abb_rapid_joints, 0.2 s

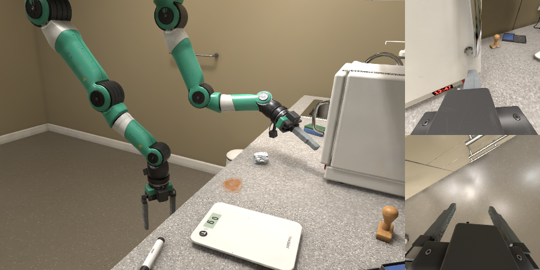R joints -40 31 24 0 -55 40, 273 31 747, 0 0 -100, 0 -100 0, 80. L joints 44 17 80 46 -47 -51, 475 487 1011, 90 15 -42, 16 -99 0, 0. Torso joints 399. Base. Camera 1061 -278 1348, -81 48 -33, 50 87 3
T_ROB_R: MoveAbsJ [-40.2,30.8,24.3,0.0,-55.1,40.2], vmax, fine, tool0;
T_ROB_R: g_MoveTo 80.0;
T_ROB_L: MoveAbsJ [44.4,17.3,80.0,45.8,-46.8,-51.2], vmax, fine, tool0;
T_ROB_L: g_MoveTo 0.0;
Set_torso [399.5];
Set_base [0.0,0.0,0.0];

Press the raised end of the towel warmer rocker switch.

T_ROB_L: MoveAbsJ [45.4,18.0,77.1,45.2,-48.4,-53.0], vmax, fine, tool0;
T_ROB_L: g_MoveTo 0.3;
